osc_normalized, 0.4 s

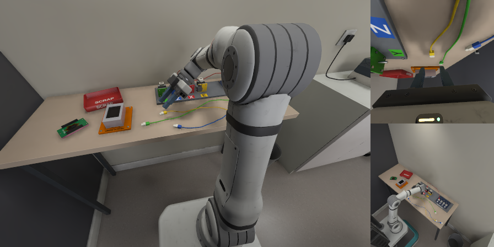R 479 139 59, -21 73 -65, -96 -28 0, 38. Base. Head -10 45. Camera 4 135 400, 70 -13 -71, -18 -98 0

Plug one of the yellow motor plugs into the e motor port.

[-0.004, 0.002, -0.035, 0.010, 0.003, -0.007, 0.31, 0.000, 0.000, 0.000, 0.000, 0.000]
